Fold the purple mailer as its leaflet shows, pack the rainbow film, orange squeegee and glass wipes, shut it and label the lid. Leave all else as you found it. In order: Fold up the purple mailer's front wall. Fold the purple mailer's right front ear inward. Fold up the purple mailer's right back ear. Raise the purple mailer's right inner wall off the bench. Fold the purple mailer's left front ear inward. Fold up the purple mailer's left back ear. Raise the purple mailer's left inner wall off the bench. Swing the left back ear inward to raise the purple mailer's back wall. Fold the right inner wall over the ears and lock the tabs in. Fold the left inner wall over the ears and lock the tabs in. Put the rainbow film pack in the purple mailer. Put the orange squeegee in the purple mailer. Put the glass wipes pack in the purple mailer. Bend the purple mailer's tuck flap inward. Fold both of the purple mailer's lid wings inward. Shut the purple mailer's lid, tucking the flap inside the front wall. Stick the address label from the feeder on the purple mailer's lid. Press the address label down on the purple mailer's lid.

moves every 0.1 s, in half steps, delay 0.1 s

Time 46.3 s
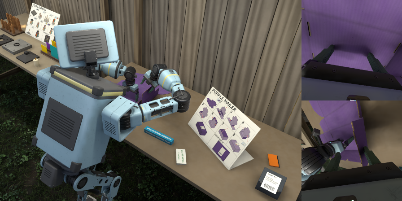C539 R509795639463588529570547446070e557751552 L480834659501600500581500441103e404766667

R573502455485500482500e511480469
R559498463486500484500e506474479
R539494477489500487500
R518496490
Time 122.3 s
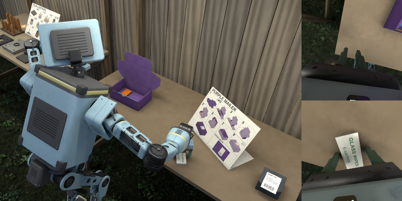C539 R563835523500600500600500498081e521762461 L399797660500600500583500444025e322740664

R500500500500500500496
hold
R500500500500500500496
hold
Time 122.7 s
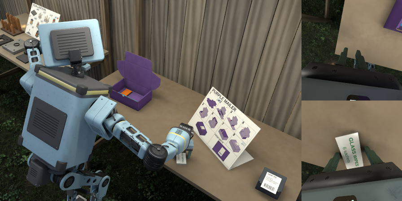C539 R563835523500600500600500498073e521762461 L399797660500600500583500444025e322740664

R500500500500500500496
hold
R500500500500500500496
hold
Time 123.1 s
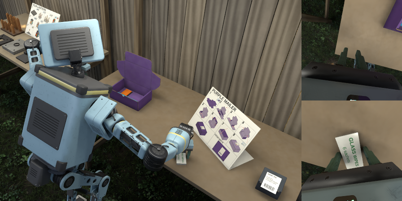C539 R563835523500600500600500498065e521762461 L399797660500600500583500444025e322740664

R500500500500500500496
hold
R500500500500500500496
hold
